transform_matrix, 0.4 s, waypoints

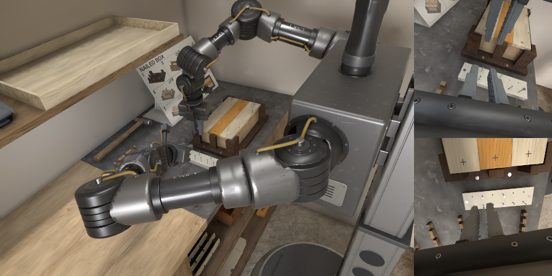R 531 -10 931, 0 -3 -100, -99 -17 1, 14. L 528 70 911, 15 -87 -48, -99 -16 0, 18. Base. Camera -36 672 1589, 48 -62 -62, -83 -56 -9
right matrix: 0.165 -0.986 -0.003 0.531 -0.986 -0.165 -0.026 -0.010 0.025 0.007 -1.000 0.931; gripper: 0.014
left matrix: 0.075 -0.986 0.147 0.528 -0.472 -0.165 -0.866 0.070 0.878 -0.005 -0.478 0.911; gripper: 0.018
base: 0.000 0.000 0.000

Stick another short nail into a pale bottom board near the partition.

right matrix: 0.164 -0.986 0.002 0.535 -0.986 -0.164 -0.022 -0.003 0.022 0.001 -1.000 0.849
left matrix: 0.075 -0.987 0.145 0.532 -0.475 -0.163 -0.865 0.079 0.877 -0.004 -0.481 0.912
